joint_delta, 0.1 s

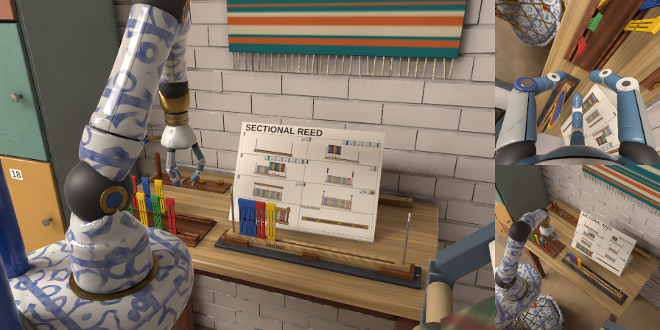R joints 5 27 45 116 -25 49 35, 395 204 187, -2 -3 -100, 94 34 -3, 42, tips 0 -29 147, 25 15 147, -25 14 146. Torso joints 585. Base. Camera -251 -632 664, 67 63 -39, 67 -74 -3

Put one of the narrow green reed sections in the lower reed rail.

R422519487504484467579500t500500499i500500500m501500500
